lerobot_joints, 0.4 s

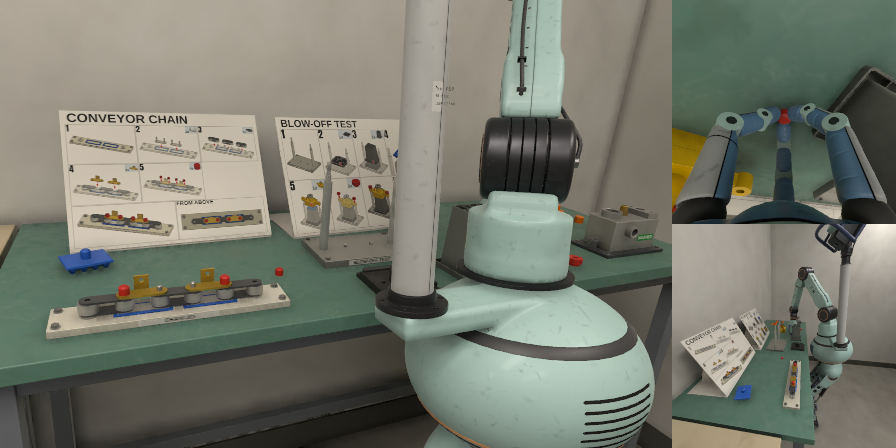R joints 42 28 128 20 22 -150, 265 -240 14, 1 6 -100, 0 100 6, 10, tips 0 -13 145, 12 7 146, -11 6 146. Torso joints 290. Base. Camera -544 528 394, 87 -40 -31, -39 -92 7
{"j1.pos": 41.7, "j2.pos": 27.8, "j3.pos": 128.5, "j4.pos": 20.0, "j5.pos": 21.8, "j6.pos": -150.4, "grip.pos": 7, "thumb_x.pos": 0.0, "thumb_y.pos": -13.1, "thumb_z.pos": 145.4, "index_x.pos": 11.7, "index_y.pos": 6.5, "index_z.pos": 145.6, "middle_x.pos": -11.2, "middle_y.pos": 6.0, "middle_z.pos": 145.7, "t1.pos": 290.4, "forward.pos": 0.0, "left.pos": 0.0, "turn_left.pos": 0.0}

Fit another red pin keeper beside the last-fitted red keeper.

{"j1.pos": 42.2, "j2.pos": 18.4, "j3.pos": 127.3, "j4.pos": 14.1, "j5.pos": 32.3, "j6.pos": -136.4, "grip.pos": 0, "thumb_x.pos": 0.0, "thumb_y.pos": -0.4, "thumb_z.pos": 138.9, "index_x.pos": -5.4, "index_y.pos": -2.9, "index_z.pos": 135.2, "middle_x.pos": 5.8, "middle_y.pos": -3.4, "middle_z.pos": 135.3, "t1.pos": 290.4, "forward.pos": -0.2, "left.pos": -0.2, "turn_left.pos": 0.0}
